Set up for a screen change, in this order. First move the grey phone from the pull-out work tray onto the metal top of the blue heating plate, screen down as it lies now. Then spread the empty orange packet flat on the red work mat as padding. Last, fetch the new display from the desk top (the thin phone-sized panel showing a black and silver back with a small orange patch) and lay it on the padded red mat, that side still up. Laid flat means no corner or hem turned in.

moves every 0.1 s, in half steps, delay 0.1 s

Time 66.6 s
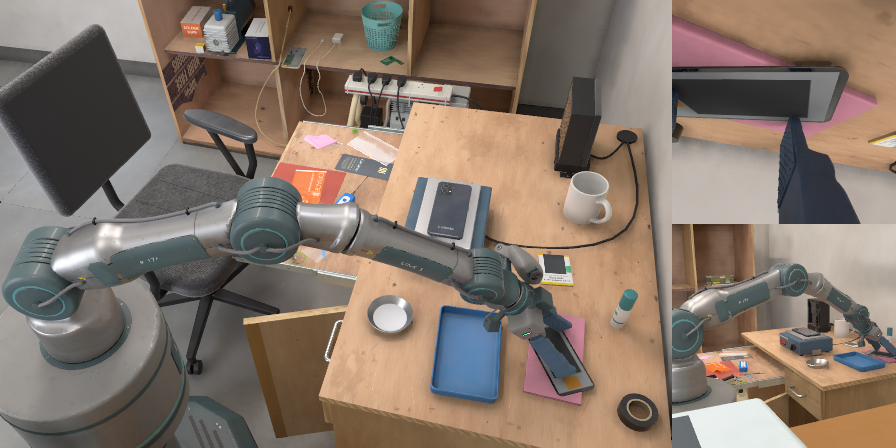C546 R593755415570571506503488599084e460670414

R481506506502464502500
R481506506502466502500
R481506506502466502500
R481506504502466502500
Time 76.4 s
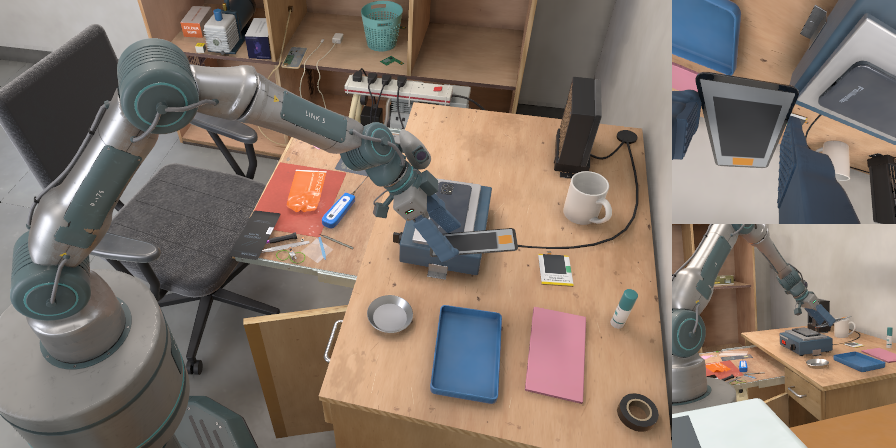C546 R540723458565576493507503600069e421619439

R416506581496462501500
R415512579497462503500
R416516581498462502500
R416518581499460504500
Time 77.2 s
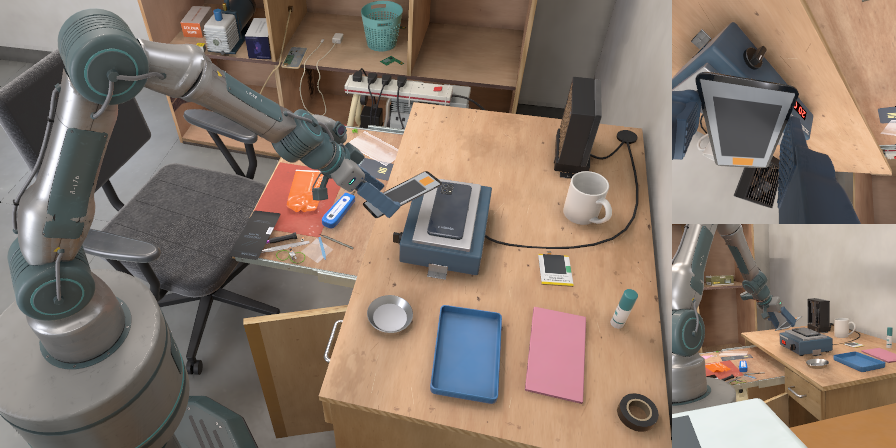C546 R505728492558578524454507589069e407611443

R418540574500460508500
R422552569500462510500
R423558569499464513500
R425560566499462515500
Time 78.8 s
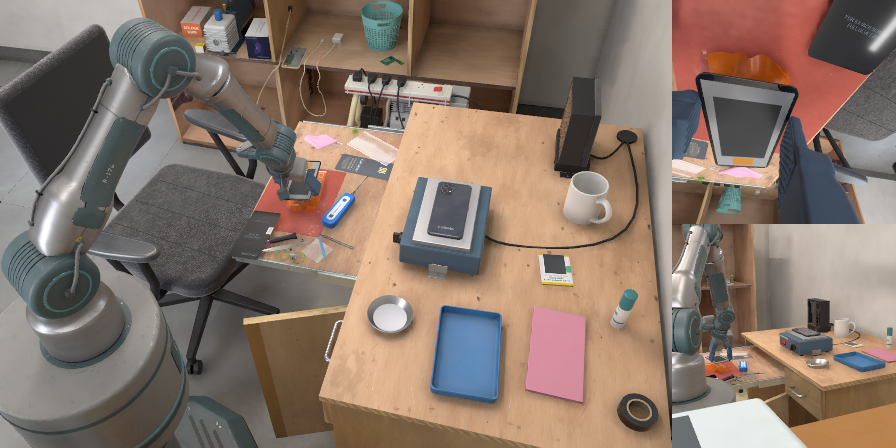C546 R452765538496588547403486518069e416630470

hold
R500498498
hold
R500504498
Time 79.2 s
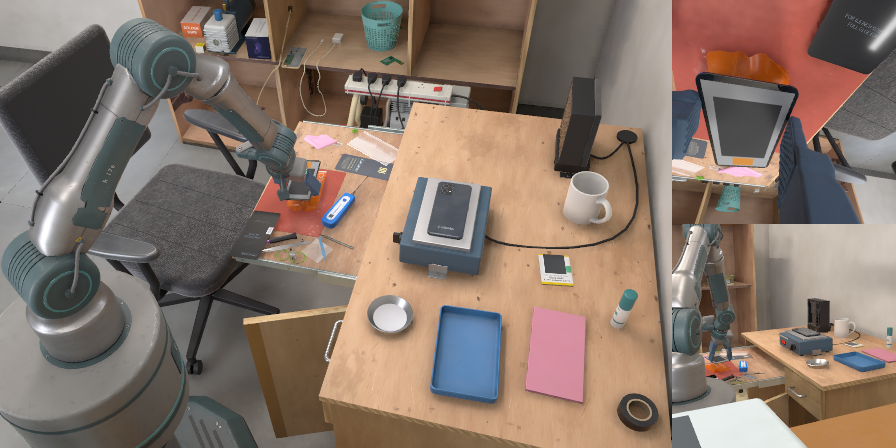C546 R452765538496588548403486518069e416630470

R499512496500498500500
R499522494
R499530494
R497532495502500500500
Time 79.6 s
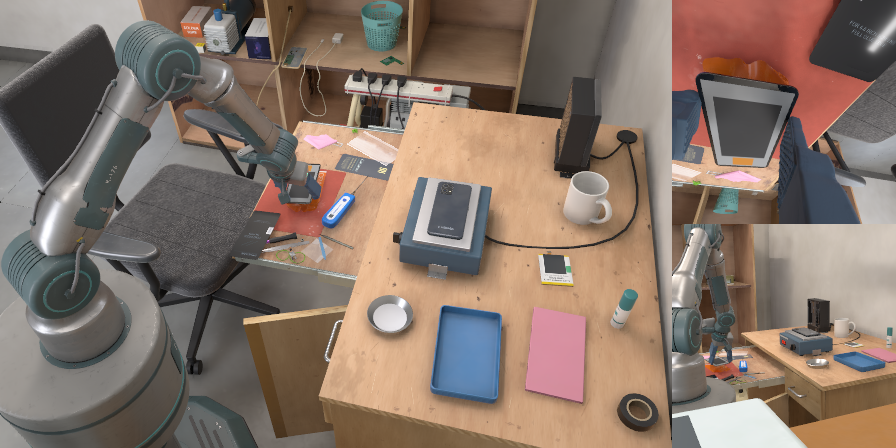C546 R452770538495588548403486517069e418633472

R497526497
R499520496
R500514498
R500508498
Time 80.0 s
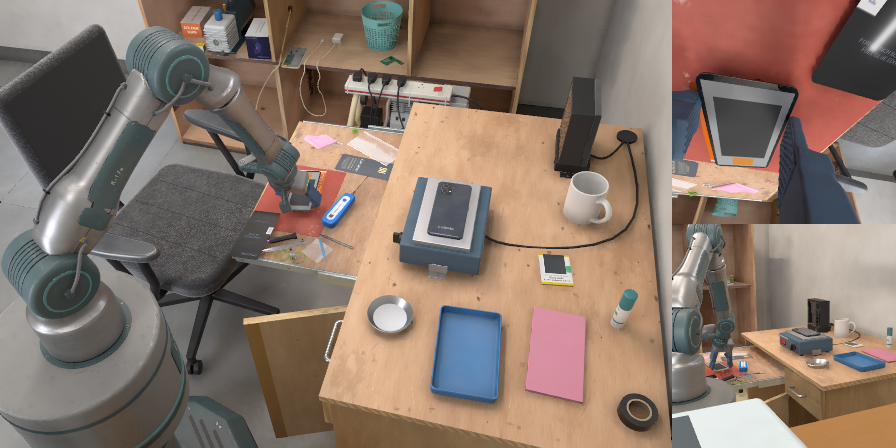C546 R452775538496587548403485517069e420636474

hold
R500500498
hold
hold
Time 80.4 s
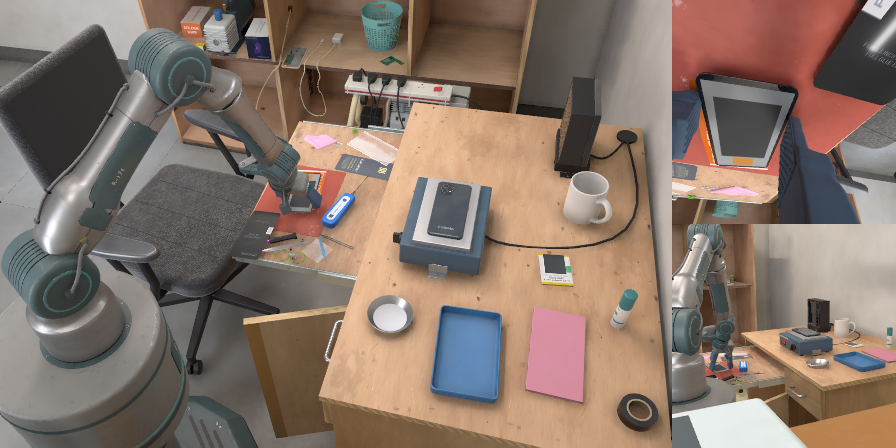C546 R452776538496587548403486517069e421637474

hold
hold
hold
R499496496
R501498494
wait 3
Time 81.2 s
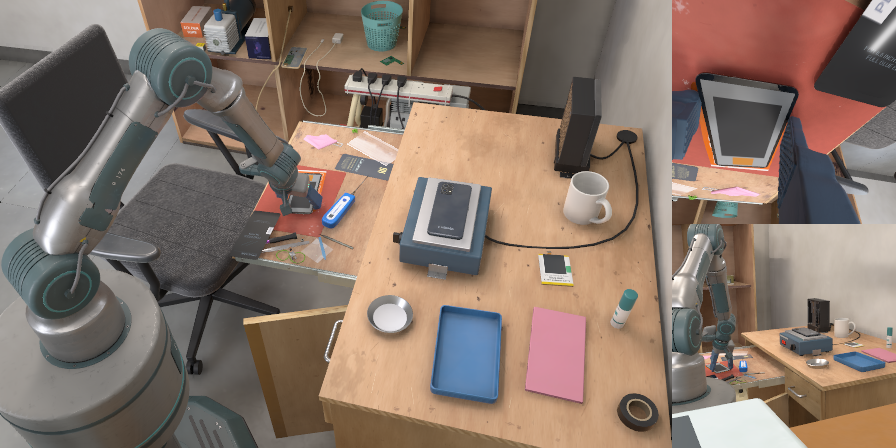C546 R453776537496587548403486517069e421637474

R500496498500500500514
R500496498500500500504
hold
hold
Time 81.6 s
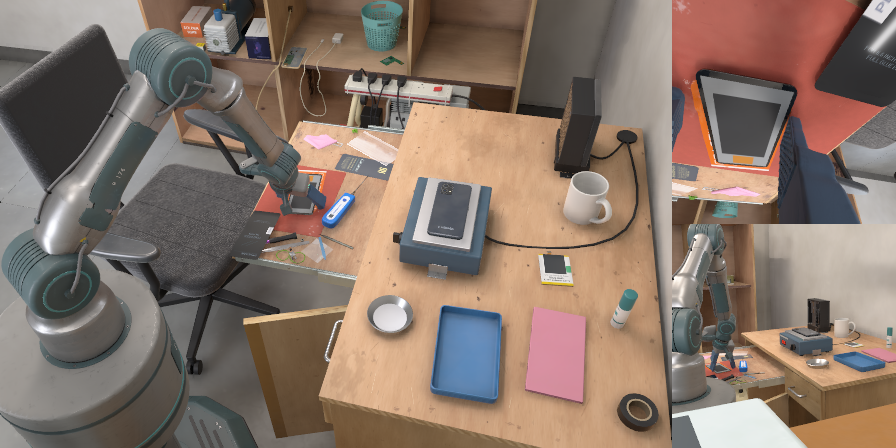C546 R453776537496588548403486517074e421637474

R498496498500500500506
hold
R496494499500500500507
R496494499
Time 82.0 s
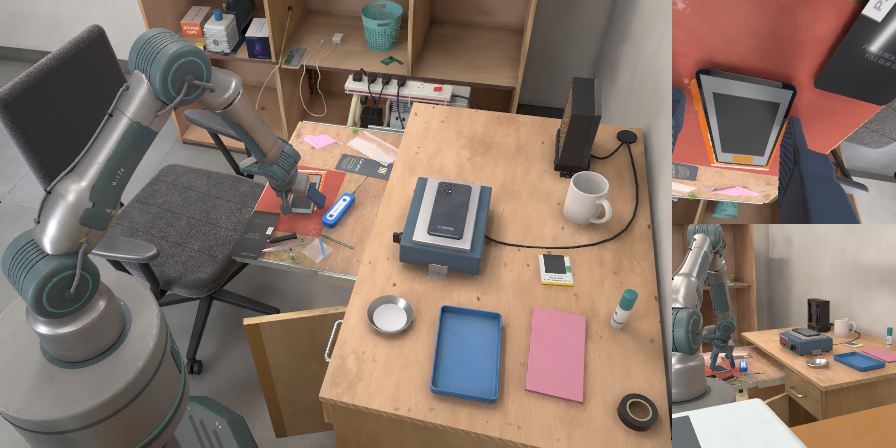C546 R452776537496588548403485518082e420637474

R496490499
R495482497
R493470495
R492456494
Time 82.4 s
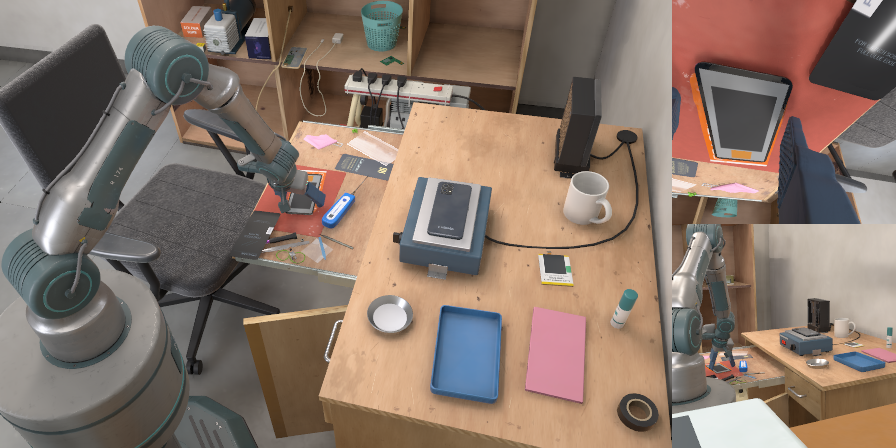C546 R451772537496588548403485518082e419634472

R489442486500500500505
R484428475
R477418464500500500507
R474414459
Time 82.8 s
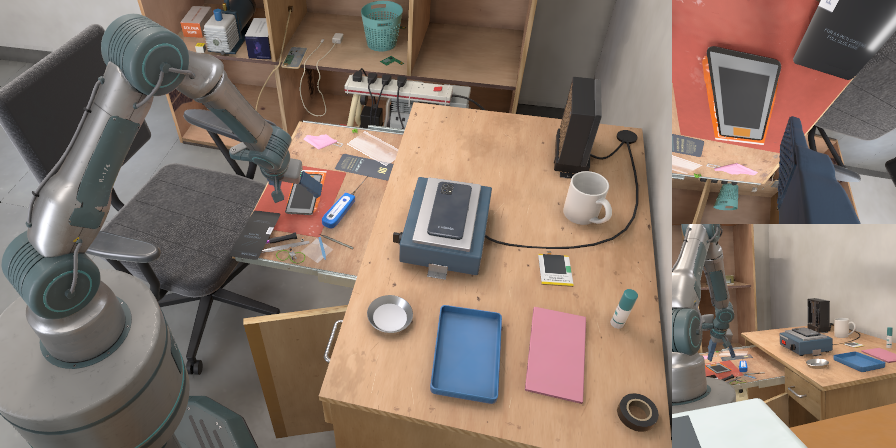C546 R448759533496588548403486518090e412624465

R472414459
R473418461500498502500
R476430467
R484450475
